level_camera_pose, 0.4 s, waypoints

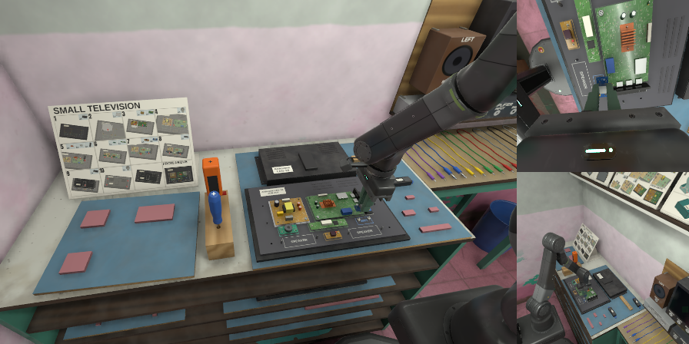R 300 545 484, -1 100 0, -8 0 100, 13. Base. Camera 637, 0 66 75, 100 0 0
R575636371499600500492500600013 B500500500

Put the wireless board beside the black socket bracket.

R579640369500600500484500599000
